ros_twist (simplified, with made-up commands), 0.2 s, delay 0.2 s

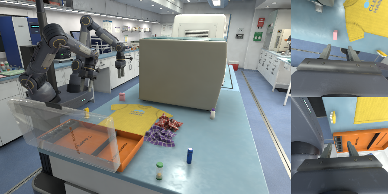R 277 -20 218, 0 -39 -92, 100 1 0, 50. L 321 361 228, 0 -1 -100, 14 -99 0, 55. Base. Camera 1052 -907 579, -35 87 -34, 92 38 2

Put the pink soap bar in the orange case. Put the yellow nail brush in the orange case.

right_twist: {linear: {x: -0.040, y: 0.037, z: -0.152}, angular: {x: -0.17, y: 0.02, z: 0.00}}
right_gripper: {position: 0.050}
left_twist: {linear: {x: -0.011, y: 0.038, z: -0.176}, angular: {x: 0.00, y: 0.00, z: 0.00}}
left_gripper: {position: 0.055}
cmd_vel: {linear: {x: 0.000, y: 0.000}, angular: {z: 0.00}}
